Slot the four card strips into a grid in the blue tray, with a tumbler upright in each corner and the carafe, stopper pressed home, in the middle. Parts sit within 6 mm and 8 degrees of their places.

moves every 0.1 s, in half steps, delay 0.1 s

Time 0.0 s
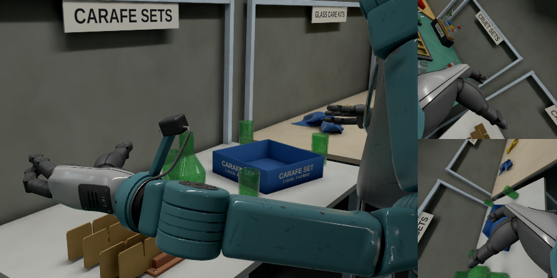C515 R577563554403493524520536591096t515488623i521606624m504606625e688554509 L455545399475493597596488524096t515512623i521394624m504394625e561557369

hold
B502497501
B506489503
B512478506
B518467510
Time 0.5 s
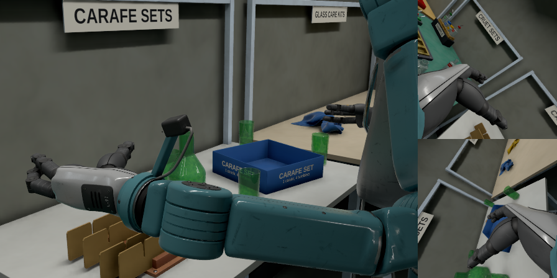C515 R577562557403493523519536591096t515488623i521606624m504606625e688554512 L456546401475493597596488524096t515512623i521394624m504394625e562557371

B523458512
B527452514
B530448515
B531446516
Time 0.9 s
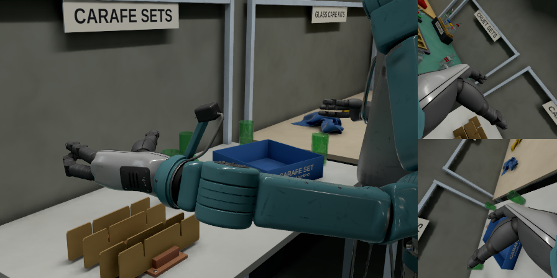C515 R579563577402493519516536592096t515488623i521606624m504606625e691554534 L464545417471493595595488528096t515512623i521394624m504394625e570557389

B530446516
B528449515
B526454513
B522461511
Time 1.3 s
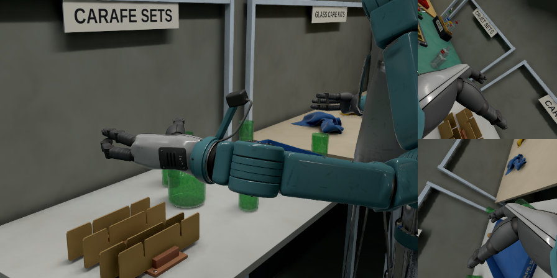C515 R580563602401493515511536593096t515488623i521606624m504606625e694554564 L472545437466493594594488533096t515512623i521394624m504394625e580557414

B518469509
B512479507
B506489504
hold
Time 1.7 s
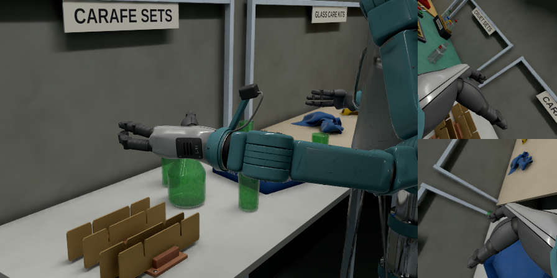C515 R579563616401493512509536593096t515488623i521606624m504606625e694554583 L476545448464493593593488535096t515512623i521394624m504394625e585557429

hold
hold
hold
hold
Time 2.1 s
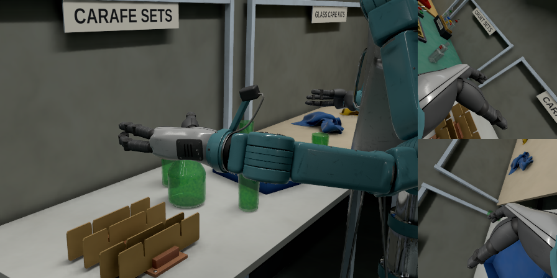C515 R579563615401493512509536593096t515488623i521606624m504606625e694554584 L476545447464493593593488535096t515512623i521394624m504394625e585557430

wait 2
R500502500 L500502500
R500512500e500510500 L500512500e496516509
R500528500e500526500 L500528500e494538518
R500544500e500540498 L498544500e493552522
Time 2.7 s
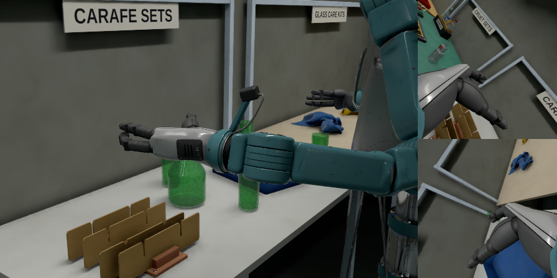C515 R579564615401493512509536593096t515488623i521606624m504606625e694554584 L476546447464493593593488535096t515512623i521394624m504394625e585558431

R500552500e499544496 L498552500e493554522
R500550500e499542496 L500550500e494550518
R500544500e500540498 L500544500e495546514
R500540500e500538500 L500540500e495546512
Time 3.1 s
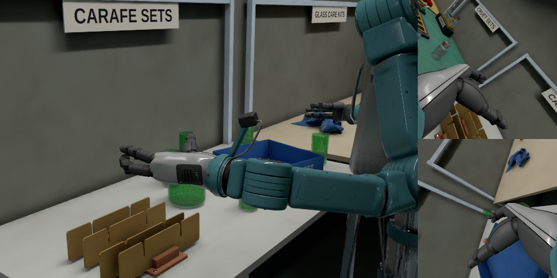C515 R579574615401493512509536593096t515488623i521606624m504606625e694563583 L476557447464493593593488535096t515512623i521394624m504394625e583569435

R500530500e501538504 L500530500e496544509
Re501524504 L502514500e497530505
hold
hold
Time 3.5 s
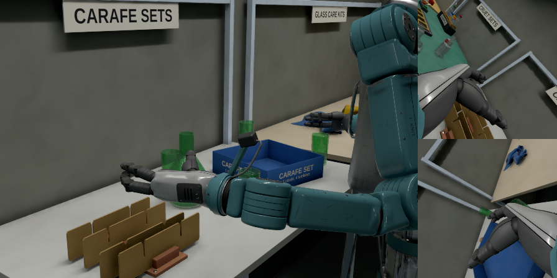C515 R579580615401493512509536593096t515488623i521606624m504606625e694570584 L476563447464493593593488535096t515512623i521394624m504394625e582578437

R500502500
hold
R500500502 Lt500498501i500502501m500502500
R501492512503500505500 L495504505494504501500t500493501i500507501m500508500
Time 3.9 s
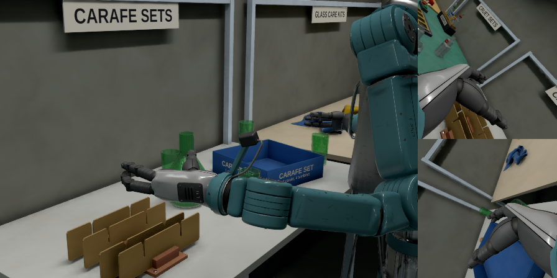C515 R579580615401493512509536593096t515488623i521606624m504606625e694570584 L476563447464493593593488535096t515512623i521394624m504394625e582578437

R502484526507500511500 L491510513488508503500t500489501i500511501m500512500
R503472547511498518500 L486516520481512505500t500488500i500513500m500512500
R508464566514496521500 L482522525475516506500t500488500i500511500m500512500
R520468580515494519500 L479524532471520509500t500488500i500511500m500512500
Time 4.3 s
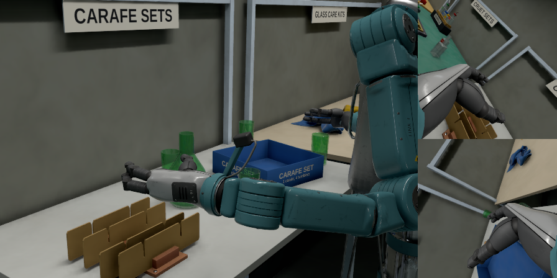C515 R580575623402483510504531595096t515488623i521606624m504606625e695569587 L474566450471502596595494530078t515500624i521408625m504406625e578577435

R532480587513494511500 L479526532469520510500t500487500i500512500m500512500
R542498586506494501500 L479526532469520508500t500487500i500512500m500512500
R551514580501496494500 L480526534469520508500t500489500i500512500m500512500
R558528574493500489500 L480524534469520508500t500490500i500512500m500512500
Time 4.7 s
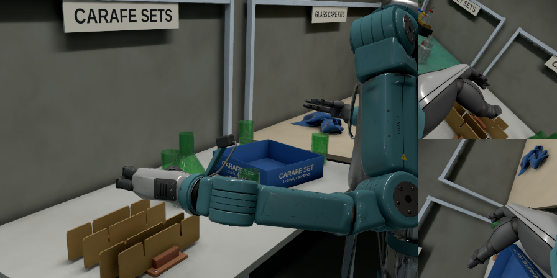C515 R585572638403476504498524597096t515488623i521606624m504606625e698563594 L471571456483519597599503517052t515487624i521420625m504419625e571575433

R562536567488506484500e530450528 L480524534471520507500t500491500i500512500m500512500
R561536557485508483500 L479526532471518507500t500491500i500512500m500512500
R557534548486508485500 L480526534469518508500t500490500i500506500m500505500
R546528536489508490500 L480526536469520508500t500491500i500505500m500505500
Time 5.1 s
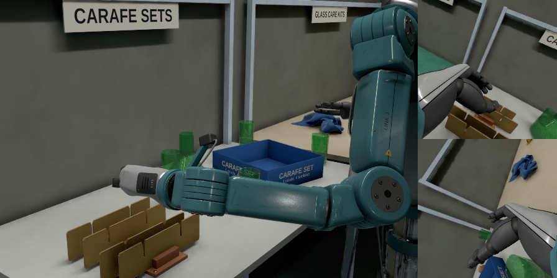C515 R598578653401487507503531595096t515488623i521606624m504606625e704553600 L467577463495540592599511501027t515476624i521434626m504434626e563572431

R531520525492506494500 L480526536469520508500t500495499i500505499m500503499
R515512513 L478524536469520510500t500501500i500502500m500502500
L478524536471520509500t500498499i500502499
L480526536471520507500t501490497i500506498m500503499
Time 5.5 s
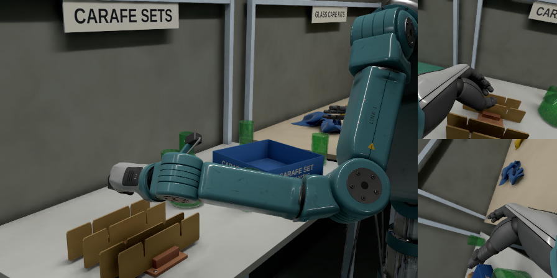C515 R605583659401493512508536593096t515488623i521606624m504606625e706549600 L462584472506562578597515480015t515469624i521440625m504439625e552568429

L480526536469520508500t500500501i500499500m500501500
L480526536469520510500t500496499i500503499m500502499
L480526536469518510500t499504502i500496502m500499501
L482526535469518508500i500497501
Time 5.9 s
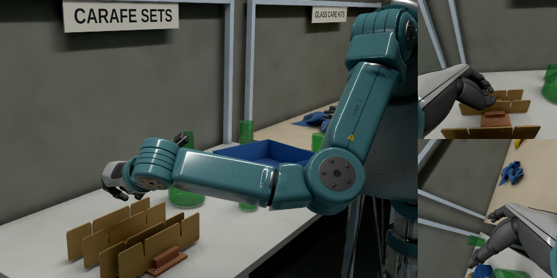C515 R605583659401493512508536593096t515488623i521606624m504606625e706549600 L458591479513578561592514463009t516465624i521443624m504440625e543564431

L482526535471520507500
L485528531471520509500
L489530523473518509500
L495526514479514505500
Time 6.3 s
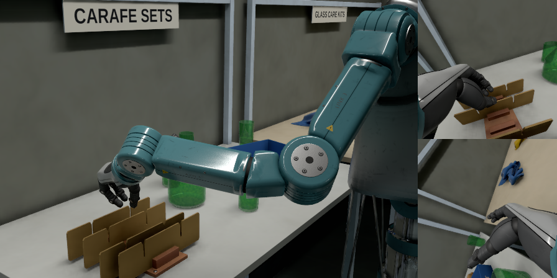C515 R605583659401493512509536593096t515488623i521606624m504606625e706549600 L455597485515590540584510447013t515467625i521439626m504439626e535561434

L498518507486508503500
L499510502492504502500
hold
hold
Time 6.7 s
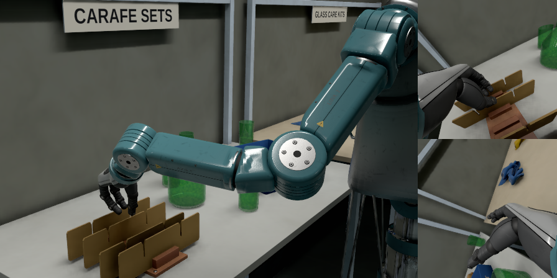C515 R605583659401493512508536593096t515488623i521606624m504606625e706549600 L454601486515594531581506442013t515467625i521439626m504439626e533560435

L502516500502500501500
L502532501
L502538501
L500532500
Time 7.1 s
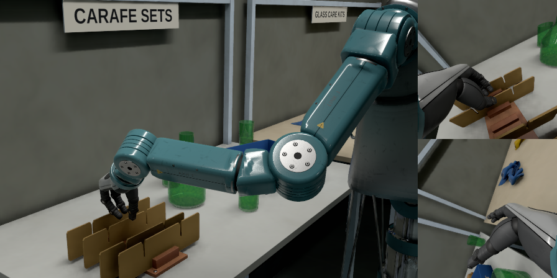C515 R605583659401493512508536593096t515488623i521606624m504606625e706549600 L454604486515594532581507442013t515467625i521439626m504439626e534562436

L500520500
hold
hold
hold
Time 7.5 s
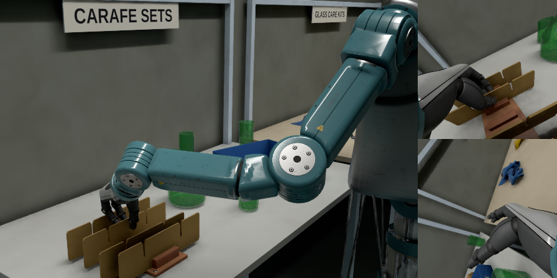C515 R605583659401493512508536593096t515488623i521606624m504606625e706549600 L454609486515594532581507442013t515467625i521439626m504439626e534563437

Lt500494500i500505500m500506500
hold
Lt500494500i500506500m500506500
Lt500494500i500506500m500506500
L500488500t500495500i500506500
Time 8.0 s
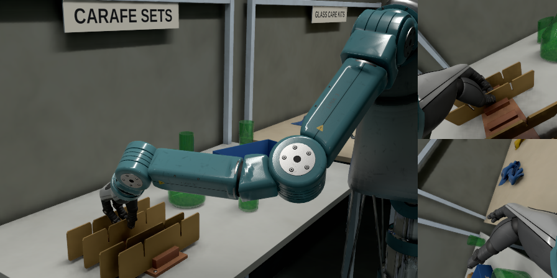C515 R605583659401493512508536593096t515488623i521606624m504606625e706549600 L454609486515594532581507442002t515462625i521444626m504445626e534563437

L500468500t500496498i500503498m500502498
L500440502t501491496i499504497m500502497
L503416503t501487494i499506496m500503497
L510404514
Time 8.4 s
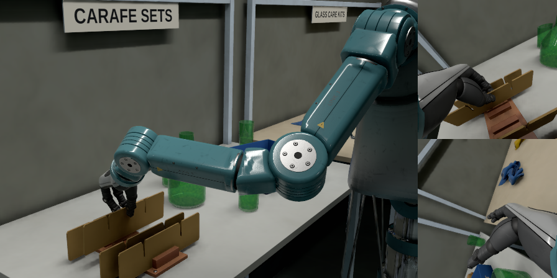C515 R605583659401493512508536593096t515488623i521606624m504606625e706549600 L454600486515594532581507442000t515460624i521446625m504446625e534561435

L520404532t501489496
L532416554
L542436570
L551454582502502500500
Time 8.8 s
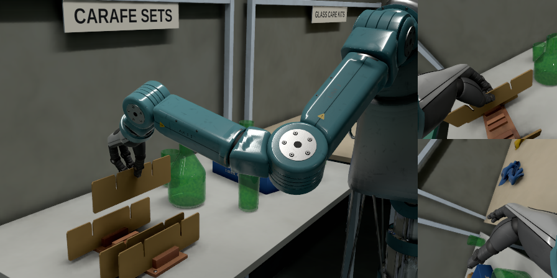C515 R605583659401493512508536593096t515488623i521606624m504606625e706549600 L461579496515594531581507442000t515460624i521446625m504446625e532556431

L555464587
L557470589
L555470589
L555468589500502500500
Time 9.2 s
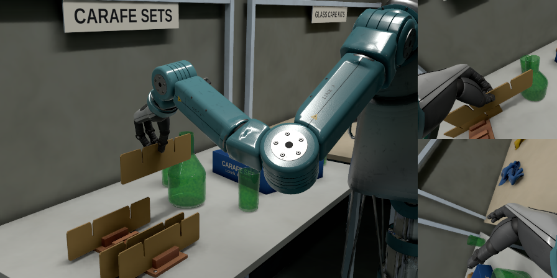C515 R605583659401493512509536593096t515488623i521606624m504606625e706549600 L471573513515594532581507441000t515460624i521446625m504446625e530557435

L555468589
L555470589
L555470589
L555468589502502500500
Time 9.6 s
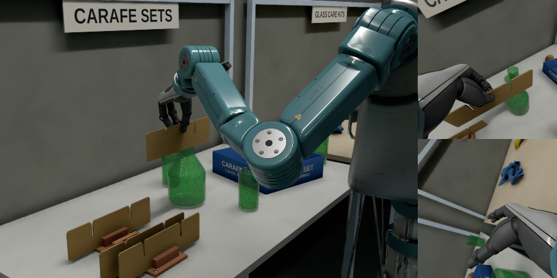C515 R605583659401493512509536593096t515488623i521606624m504606625e706549600 L482566532515594531580507441000t515460624i521446625m504446625e525559445

L555468589
L555470589
L555470589
L557468587502502500500
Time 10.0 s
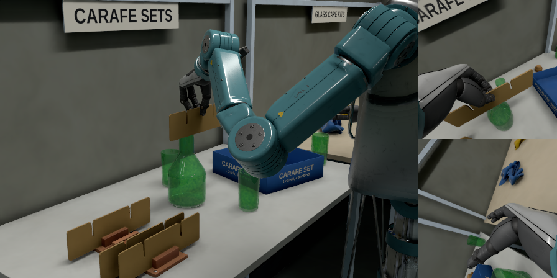C515 R605583659401493512509536593096t515488623i521606624m504606625e706549600 L496559554515594532580507440000t515460624i521446625m504446625e520560467

L557468587
L555470589500502500500
L555470589
L555470589
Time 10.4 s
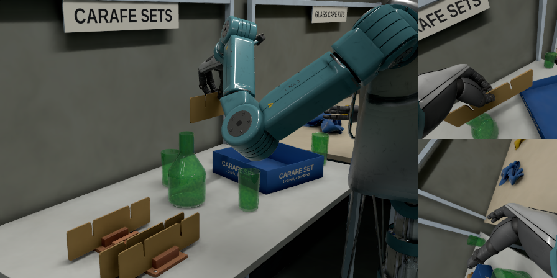C515 R605583659401493512509536593096t515488623i521606624m504606625e706549600 L507552573516594532579507439000t515460624i521446625m504446625e519557488

L555470589
L557472589e505456579
L557474589500502500500e492438566
L555484589e490432558
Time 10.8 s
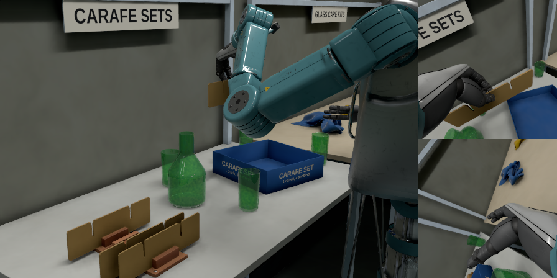C515 R605583659401493512509536593096t515488623i521606624m504606625e706549600 L518547590516594531579507439000t515460624i521446625m504446625e520552502

L556500591502502500500e500438558
L555518587e520462557
L551540582e538492552
L544564569
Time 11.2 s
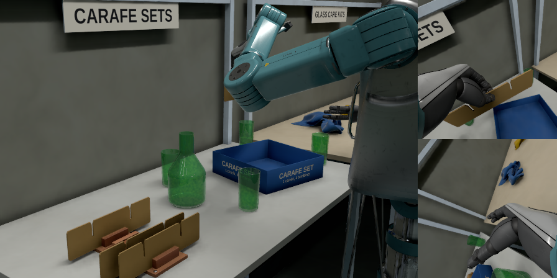C515 R605583659401493512509536593096t515488623i521606624m504606625e706549600 L530550611516594531578507438000t515460624i521446625m504446625e523539518

L534586555500502500500e532520523
L524598537e516516506
L514606523502502500500e505514495
L507608513e505526488
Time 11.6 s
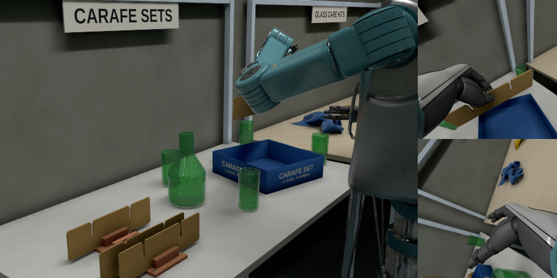C515 R605583659401493512509536593096t515488623i521606624m504606625e706549600 L536566620516594531578508437000t515460624i521446625m504446625e528542521

L503604503e513536486
L500588500
L500564500500502500500
L502538500
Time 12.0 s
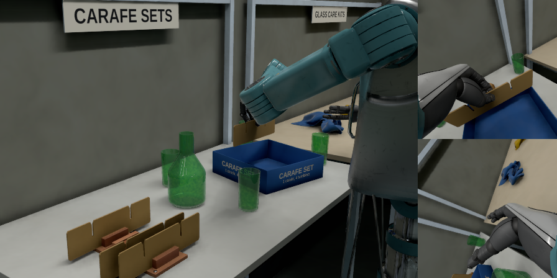C515 R605583659401493512508536593096t515488623i521606624m504606625e706549600 L536588621516594531577508437000t515460624i521446625m504446625e531549519

L500514500
hold
hold
L502508500502500500500
L504518499
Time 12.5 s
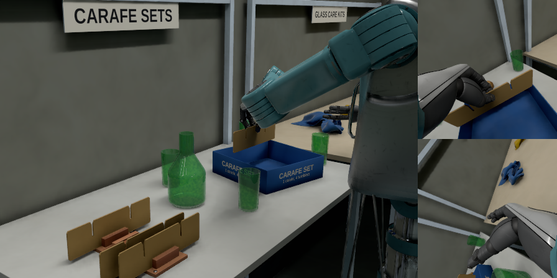C515 R605583659401493512508536593096t515488623i521606624m504606625e706549600 L536590621516594531577508437000t515460624i521446625m504446625e531550518

L502524500
L502528501502502500500
L500534502502508500500
L500538500500514500500
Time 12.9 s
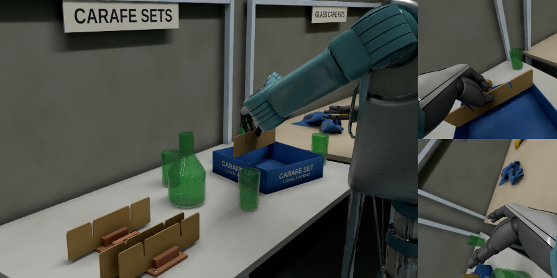C515 R605583659401493512508536593096t515488623i521606624m504606625e706549600 L537594621517593532577508436000t515460624i521446625m504446625e533552518

L498540500500520500500
L498544500500522500500
L498542500500522500500
L500536500500520500500
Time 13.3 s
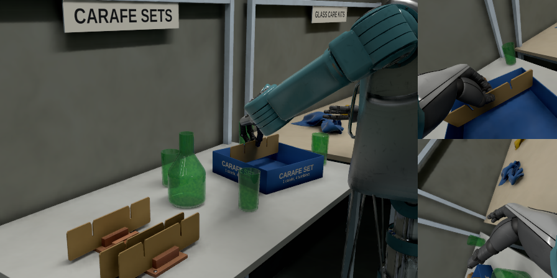C515 R605583659401493512508536593096t515488623i521606624m504606625e706549600 L537603621521593530567508427000t515460624i521446625m504446625e533554516

L500526500500512500500
L500518500
L500514500e499498502
L500510500e499498502
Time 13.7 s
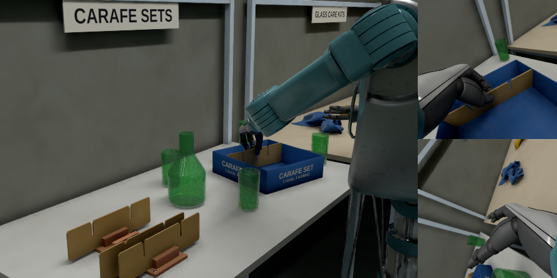C515 R605583659401493512508536593096t515488623i521606624m504606625e706549600 L537609621523593527560508421000t515460624i521446625m504446625e534555516

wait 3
Lt500495498i500504499m500502499
Lt499500500i500500501m500501500
Lt500501500i500499500m500499500
hold
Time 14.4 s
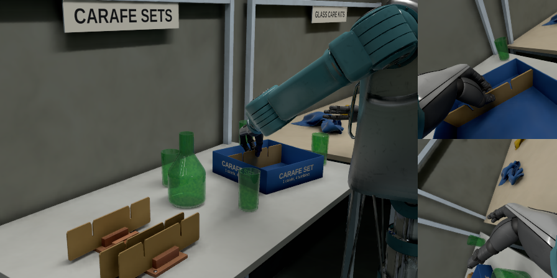C515 R605583659401493512508536593096t515488623i521606624m504606625e706549600 L537610621523593528560508421000t515460624i521446625m504446625e533554517

Lm500499500
hold
hold
Lt500502500i500498500m500498500
hold
